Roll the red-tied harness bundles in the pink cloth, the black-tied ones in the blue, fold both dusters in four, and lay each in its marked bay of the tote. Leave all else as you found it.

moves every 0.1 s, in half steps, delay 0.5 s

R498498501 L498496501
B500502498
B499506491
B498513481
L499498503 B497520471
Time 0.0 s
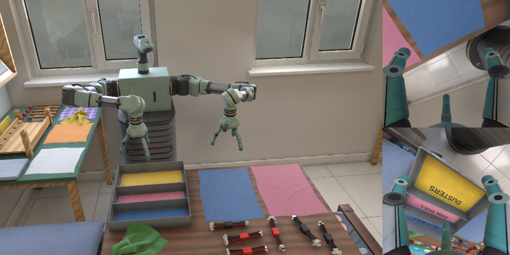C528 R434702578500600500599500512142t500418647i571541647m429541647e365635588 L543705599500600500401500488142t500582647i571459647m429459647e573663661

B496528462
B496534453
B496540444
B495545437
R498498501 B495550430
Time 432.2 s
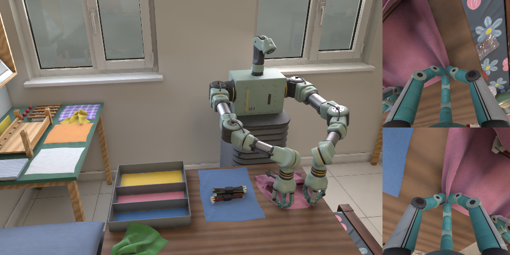C528 R594739521501600500599499513007t500486645i509505646m491505646e542673570 L627739525499600500599501513002t500507646i506494645m492494646e665665584

Rt500483500
Rt500485500
hold
hold
hold
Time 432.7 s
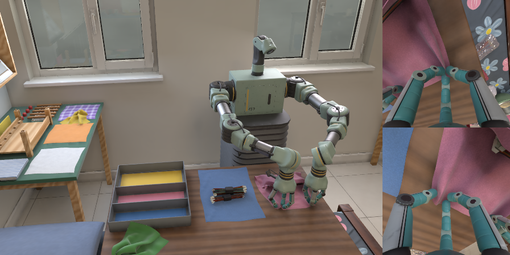C528 R594739521501600500599499513023t500464647i510506646m490505647e542673570 L627739525499600500599501513002t500507646i506494645m492494646e665665584

hold
Lt500508499i504500502m498500501
hold
Lt500510500
Lt500514502
Lt500515502
Lt500515502
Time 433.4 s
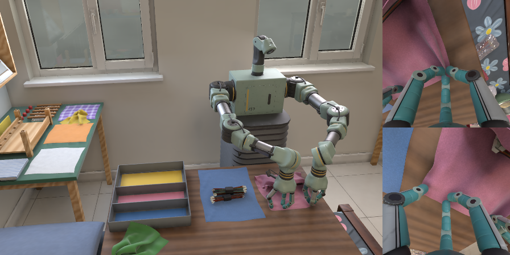C528 R594739521501600500599499513030t500452646i510506646m490505647e542673570 L627739525499600500599501513002t500508646i506494645m492494646e665665584

Lt500516501i501500500
Lt500517501
Lt500517500
Lt500513500
hold
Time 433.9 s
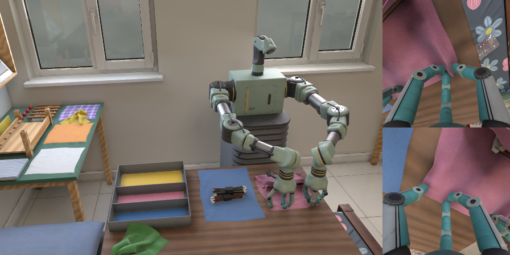C528 R594739521501600500599499513030t500452646i510506646m490505647e542673570 L627739525499600500599501513015t500525646i509494647m491494646e665665584

hold
hold
hold
R499492503t500513500i524513500m473516499 L500494504t500488500i523487500m473485499
R499486503t500505500i529517500m462522497 L500488504t500495500i529483500m462479497
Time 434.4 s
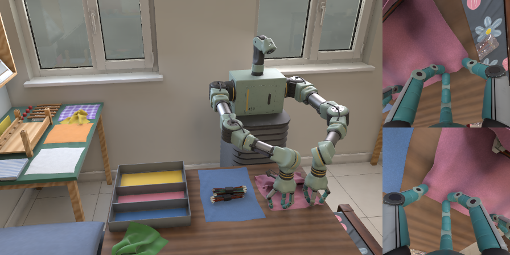C528 R594739521501600500599499513030t500452646i510506646m490505647e542673570 L627739525499600500599501513030t500546647i510494647m491494647e664665584

R499474503t500496500i532518500m454527494 L499476506t500504500i534481500m452473494
R499462506501500502500t500488500i521512500m476514498 L499462506502500499500t500511500i522488500m475486498
R498450511506500501500m494504501 L498450508506500498500t500510500m494496501
R499442520512500504500t500495500m504497503 L500442519513500499500m505503503
R496436545524500504500m505497502 L500434545524500501500m506503502
R495430574532500506500m503498501 L504430573533500503500
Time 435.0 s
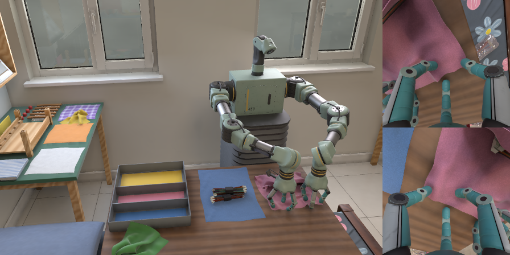C528 R594738521501600500599499513080t500454647i538522647m453527644e542672570 L627738525499600500599501513081t500545647i539478647m452473644e665664584

R494438599539500506500 L504438599538500504500
R494452613539500506500 L502452615539500506500
R493472616537500505500 L498470620537500505500
R495484618533500503500 L495484622534500504500
R495492618530500502500 L492492621530500502500
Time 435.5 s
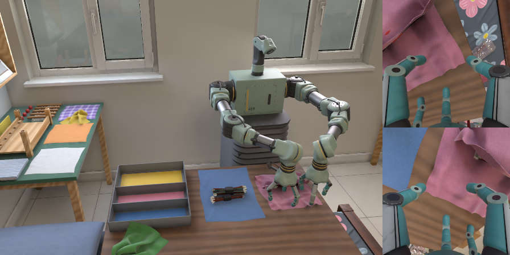C528 R593727528499599512599500512090t500447647i545526647m453527646e542665570 L628727532499599512599500513090t500552647i546474647m453473646e665657584

R493496616528500503500 L490496618527500502500
R495496603524500504500 L491496605523500502500
R496496583518500503500 L493498585518500503500
R498498553 L495498555
L496498531
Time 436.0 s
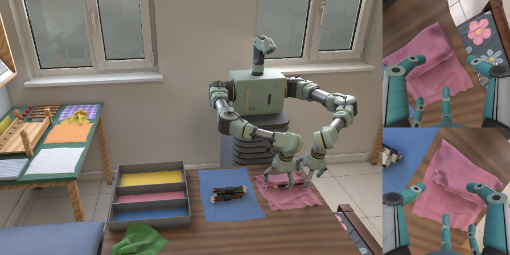C528 R592722548496595532599500512089t500447647i545526647m454527646e536663569 L627722553496595532599500513090t500553647i546474647m453473646e674654588

hold
hold
hold
R497500502 L501500502
R497504502 L501504502
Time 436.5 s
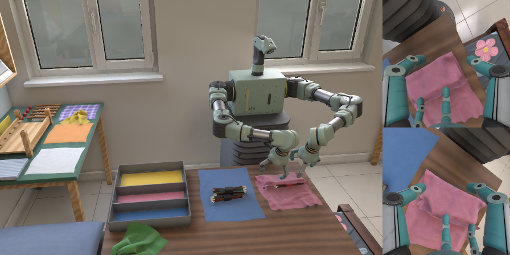C528 R592721564495590542599500512089t500447647i545526647m454527646e531666569 L626722568495590542599500513090t500553647i546474647m453473646e680655590

R494510499 L504510502
R493514497 L506512501
R495516496 L506514501
R495516496 L504516500
R497518495 L502518499
R498518494 L501518497
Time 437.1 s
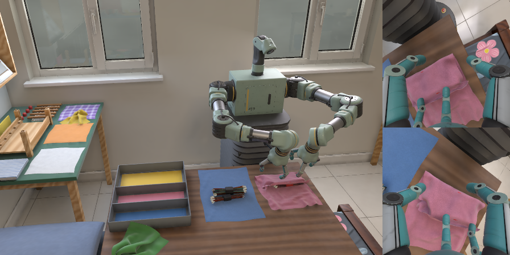C528 R592722564495590543599500512089t500447647i545526647m454527646e531667569 L626722569495590543599500513090t500553647i546474647m453473646e680656590

R500516493 L500516496
R501512490500500500500 L500514493
R500508486 L501508487
R501504483 L501504483
R501502480 L501500480
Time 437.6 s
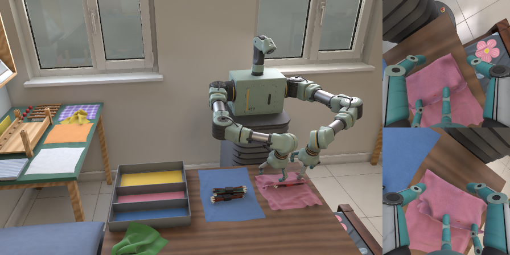C528 R591726562495590543599500512089t500447647i545526647m454527646e531669570 L627726568494590543599500513090t500553647i546474647m453473646e681658590

R501500480 L501500480
R501502483 L503502482500500500500
R500506486 L502506485
R501512490 L500512488
R500516493 L500516493
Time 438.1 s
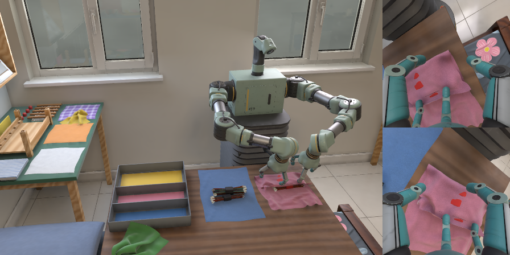C528 R591728559495590543599500512089t500447647i545526647m454527646e534669570 L627728565495590543599500513090t500553647i546474647m453473646e679659589

R499518498 L499518498
R499516503 L499518503
R499514506 L500514507
R498510508 L498510508
R498506508 L500504507
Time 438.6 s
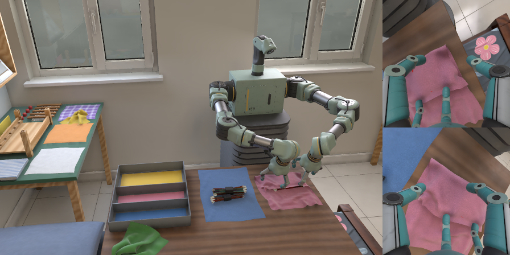C528 R592730556495590543599500512089t500447647i545526647m454527646e536669570 L628730562494590543599500513090t500553647i546474647m454473646e676660588

hold
hold
L499498503
hold
hold
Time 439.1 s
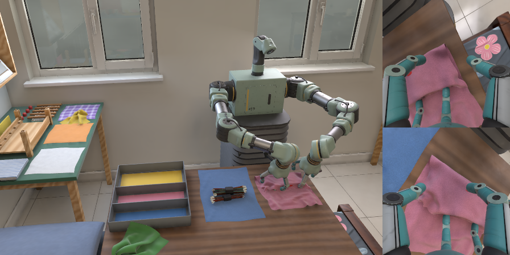C528 R592733556495590543599500512089t500447647i545526647m454527646e536671570 L627733562494590543599500513090t500553647i546474647m454473646e677662588

R499496498 L499498498
R500496493 L500496493
R500492486 L501492487
R501486483 L503486482
R501476480 L501476480
R501466480 L500464478
R499456479 L500456478
R498452475497500499500 L501452476497500499500
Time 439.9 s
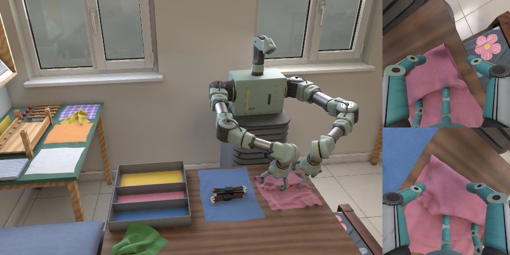C528 R592733555495590543599500512089t500447647i545526647m454527646e537671570 L628733562494590543599500513090t500553647i546474647m454473646e676662588

R501462457485500498500 L500462455485500498500
R503478434472500497500 L498478430472500497500
R506496409459500495500 L495494403459500495500
R506506394454500494500 L495506389454500494500
R506516394452500492500 L495518389452500495500
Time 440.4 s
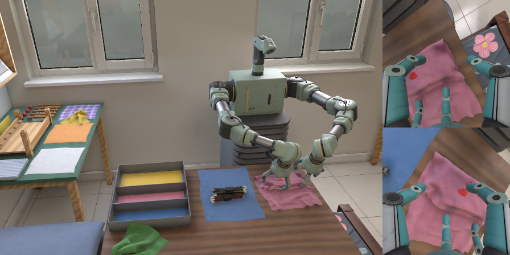C528 R592726550495590543599500512089t500447647i545526647m454527646e540666570 L628726556494590543599500513090t500553647i546474647m454473646e673658587

R505526404452500492500 L496530398453500497500
R504534424460500493500 L498534418458500498500
R502532444468500494500 L499532439466500498500
R503522467478500495500 L499522465
R502510485
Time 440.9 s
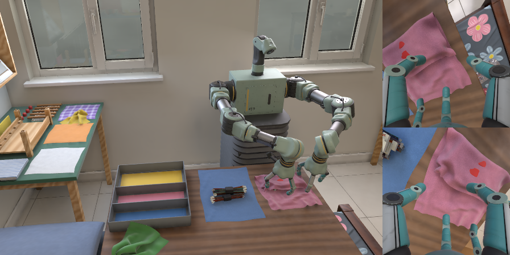C528 R594727531498598518599499512089t500447647i545526647m454527646e543663570 L628727537497598518599500513090t500553647i546474647m454473646e668656585

hold
hold
L499498503
R498498504
hold
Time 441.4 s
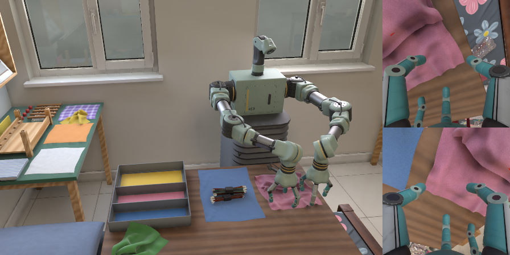C528 R594732521502600500599498513089t500447647i545526647m454527646e542667570 L628732526498600501599502513090t500553647i546474647m454473646e666660585

hold
Rt500506500i487493500m512493500
Ri494497503m506497503
Ri494497503m506497503
Ri494496503m506497503
Ri491495501m508495502
Ri489494500m510494501
Ri489494499m511494500
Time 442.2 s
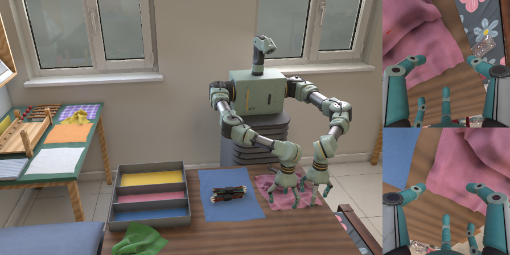C528 R594732521502600500599498513080t500450647i541523647m458524647e541667570 L628732526498600500599502512090t500553647i546474647m454473646e666660585

Ri489494499m511493499
Ri489494499m511493499
Ri489494498m511493498
Ri489494498m511494498
Ri491495497m510494497
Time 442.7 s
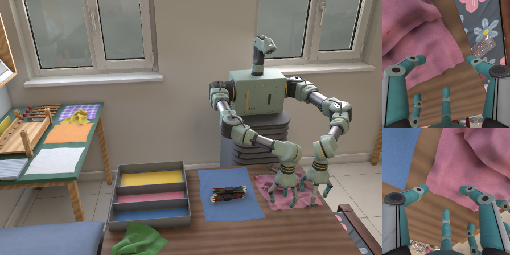C528 R594732521502600500599498513063t500453647i530517650m468518650e541667570 L628732526498600500599502512090t500553647i546474647m454473646e666660585

Rm507496498
Ri497498499
Lt500494500i487507500m512507501
Li493503503m506504503
Li493503503m506504503
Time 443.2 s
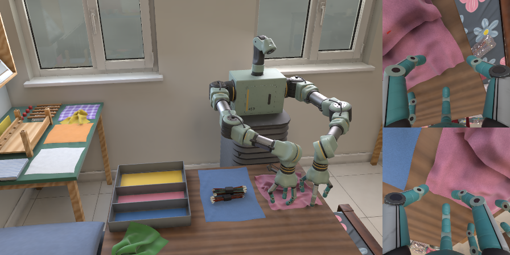C528 R594732521502600500599498513038t500453647i514509648m484509648e541667570 L628732526498600500599502512090t500553647i546474647m454473646e666660585

Li493504503m506504503
Li491506501m508505502
Li489506500m510506501
Li489507499m511506500
Li489506499m512506499
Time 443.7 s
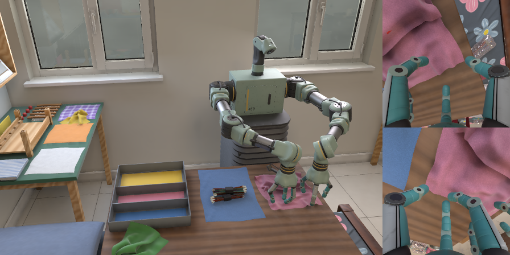C528 R594732521502600500599498513031t500453647i510506647m490506647e541667570 L628732526498600500599502512076t500547647i539477649m460477649e666660585

Li489506498m512506498
Li489506498m511507498
Li489506498m511507498
Li492505498m510506498
Lm507504498
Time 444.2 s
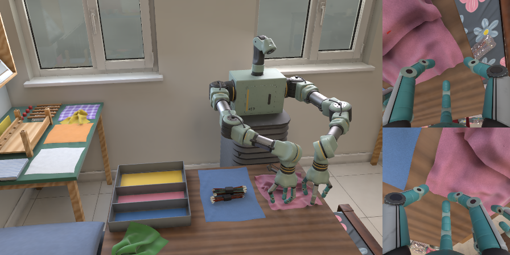C528 R594732521502600500599498513031t500453647i510506647m490506647e541667570 L628732526498600500599502512055t500547647i525486650m473485650e666660585

hold
R499498503 L499498503
R498502501 L497504502
R499510498 L496510500
R498518497 L493518500
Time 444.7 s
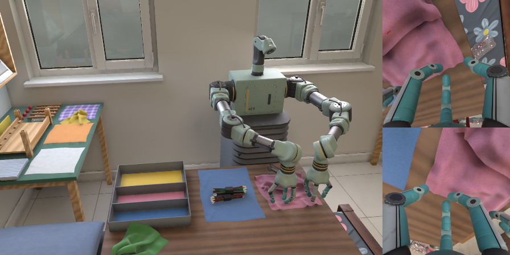C528 R594732521502600500599498513031t500453647i510506647m490506647e541667570 L628732526498600500599502512033t500547647i511493647m488493647e666660585

R498524497 L491522501
R499524498 L494524502
R499522498 L494522502
R498520501 L497520502
R499518503 L498518504
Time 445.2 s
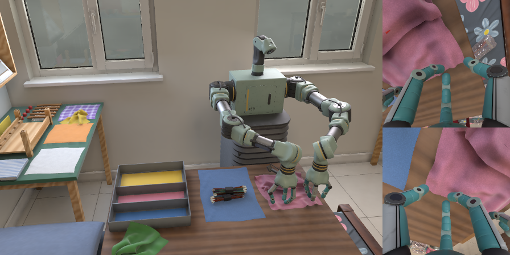C528 R594733521502600500599498513031t500453647i510506647m490506647e542668570 L627734526498600500599502512031t500547647i511494647m490494647e666661584

R498514504 L499514503
R499510503 L499508503
L499504503
hold
hold
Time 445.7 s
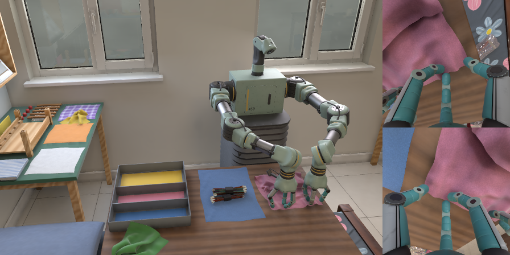C528 R594738520502600500599498513031t500453647i510506647m490506647e543671570 L626738525498600500599502512031t500547647i511494647m490494647e664664584

Lt500490500
Lt500490503
Lt500490503
Lt500489502
Lt500485500
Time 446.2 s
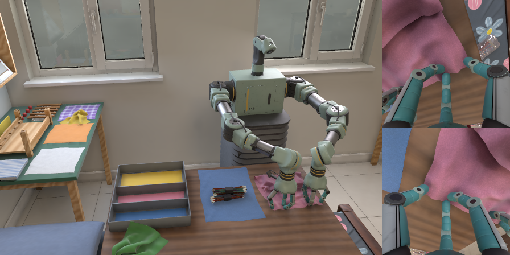C528 R594739520502600500599498513031t500453647i510506647m490506647e544672570 L626739525499600500599501512031t500547647i511494647m490494647e664665584

Lt500484499
Lt500484498
Lt500484497
Lt500484496
Lt500485496
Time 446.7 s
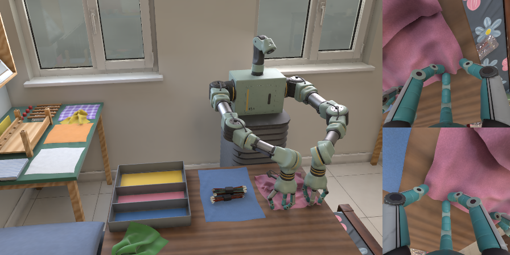C528 R594739520502600500599499513031t500453647i510506647m490506647e544672570 L627739525500600500599500513022t500533649i511494647m490494647e664665584

Lt500488496
hold
hold
hold
Rt500511500
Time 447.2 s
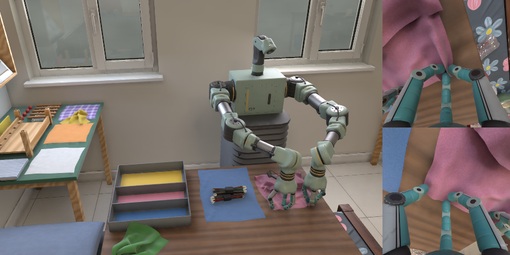C528 R594739520501600500599499512030t500453647i510506647m490506647e544672570 L626739525499600500599501512004t500508645i510495646m491494646e664665584

Rt500510503
Rt500510503
Rt500511502
R500504504502500499500t500515500
R500506504t500516499
Rt500516498
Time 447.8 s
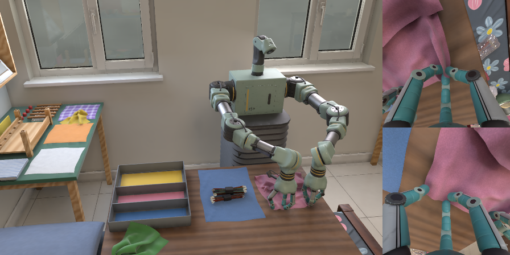C528 R594739520501600500599499512026t500460648i510506647m490506647e544672570 L626739525498600500599502513004t500506645i510494646m491493646e664665584

Rt500516497
Rt500516496
Rt500516496
Rt500511496
hold
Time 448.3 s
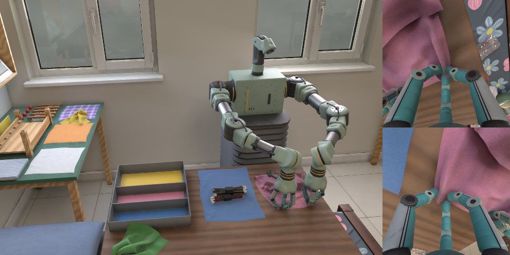C528 R594739520501600500599499512014t500477648i510506647m490506647e545671570 L626739525498600500599502513004t500506645i510494646m491493646e664665584

Rt500506497
hold
hold
hold
hold
hold
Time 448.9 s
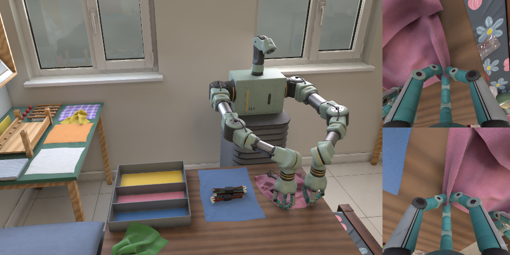C528 R594739520502600500599498512002t500494645i509506646m491506646e544672570 L626740525498600500599502513002t500506645i509494646m492494646e664665584

hold
hold
Li491506495m508506495
hold
hold
hold
hold
hold
hold
hold
hold
Ri491494495m509494495
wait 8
R499492506 L499492506
R498482508 L500484507499500498500
R497468514 L499470513
R496456519499500503500 L498456515
R495450525 L496450524499500498500
R497450528497500502500 L496448527498500497500
R494450532496500500500 L496450531
R495454537494500499500e463486498 L497454535496500498500
R494456539494500499500 L495456541494500499500
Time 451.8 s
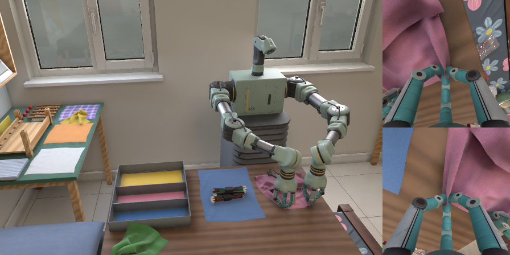C528 R594735522501600500599499512002t500494645i508506646m491506646e542670570 L626736527499600500599501512002t500506645i509494646m492494646e666663584

R493460545494500499500 L495460544e533472514
R494462546494500499500 L494462546493500500500e533470514
R494466549493500500500 L494466549493500500500
R493472552492500498500 L493472552490500499500
R492476555490500499500 L492476555490500499500
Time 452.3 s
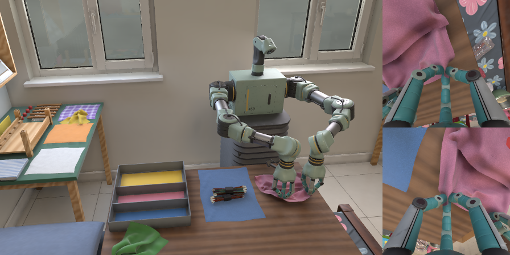C528 R593727528501600497599500512002t500494645i508506646m491506646e535665569 L625727533501600497599500512002t500506645i509494646m492494646e671656586

R492478555490500499500 L492478555490500499500
R493482556490500499500 L493482556490500499500
R493490556489500498500 L493490556489500498500
R493498556489500498500 L493498556489500498500
R492506558487500499500 L493506556487500499500
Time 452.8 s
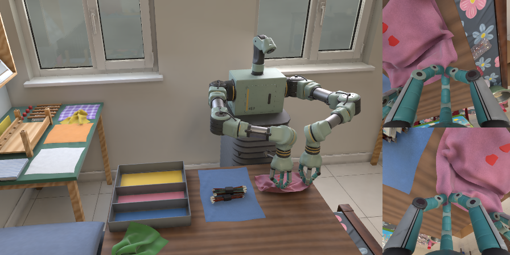C528 R592721537501600491599500512002t500494645i508506646m491506646e527662569 L624721542501600491599500513002t500506645i509494646m492494646e678651589

R493514556487500499500 L492512558487500499500
R493518556486500500500 L493518556487500499500
R494520554487500499500 L492520555487500499500
R493522552487500499500 L493522552487500499500
R492526550487500499500 L492524550487500499500
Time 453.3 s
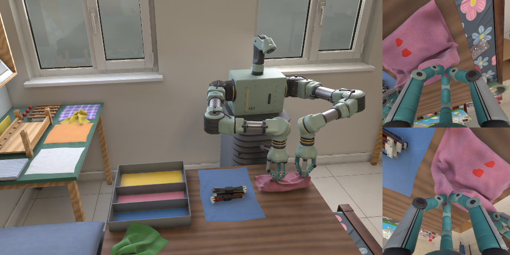C528 R591720546502599484599499512002t500494645i508506646m491506646e521662570 L623720551502599484599500513002t500506645i509494646m492494646e683649592

R494530549487500499500 L494528549486500497500
R494530546487500499500 L494530546487500499500
R496526538489500498500 L494528539489500498500
R496522531492500498500 L496522531490500499500
R499514520 L497514518
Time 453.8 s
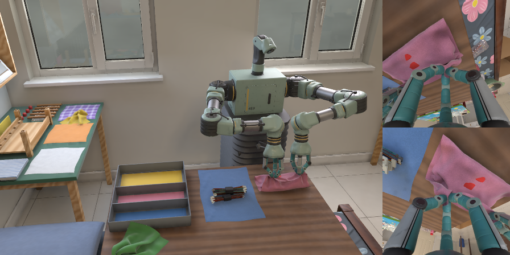C528 R590724556503597475599500512002t500494645i508506646m491506646e518665571 L622724561503597475599500512002t500506645i509494646m492494646e686651593

hold
hold
R499498503
L499498503
hold
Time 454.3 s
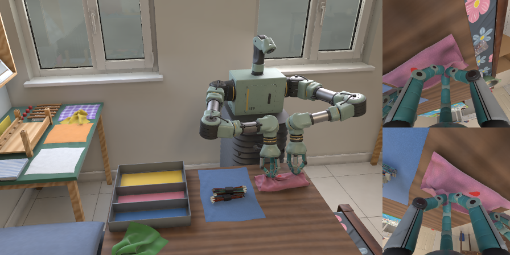C528 R589730562504595469599500512002t500494645i508506646m491506646e517669571 L621730568504595468599500513002t500506645i509494646m492494646e686655593

R499498503 L499500503
R498502504 L499502506
R497504507 L500506507
R497510509 L499508510
R496510512 L501510509
R498510511 L501508509
R499506510 L500506507
hold
